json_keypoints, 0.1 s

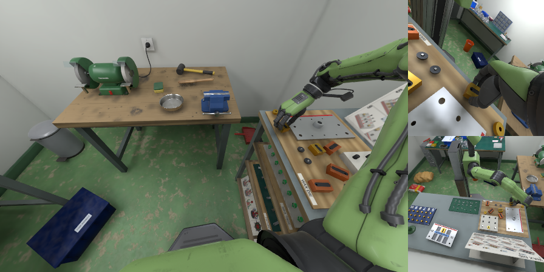R 472 -408 41, 0 0 -100, -18 98 0, 29, tips 15 25 124, 23 69 125, 7 69 125, -10 42 57. Base. Camera 127 -13 452, 63 -10 -77, -15 -99 0
{"arm": {"points": [472.3, -408.4, 160.8, 476.4, -431.9, 40.7, 467.8, -383.9, 40.9], "thumb": [15.2, 25.4, 124.3], "index": [23.4, 69.3, 125.1], "middle": [6.8, 69.0, 125.1], "ring": [-10.2, 41.7, 57.4]}, "base": [0.0, 0.0, 0.000]}

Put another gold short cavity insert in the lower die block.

{"arm": {"points": [476.5, -416.4, 191.9, 477.8, -431.6, 71.7, 474.1, -397.9, 72.1], "thumb": [16.9, 45.3, 118.5], "index": [22.5, 61.0, 123.2], "middle": [6.2, 58.7, 121.5], "ring": [-10.2, 42.0, 56.1]}}
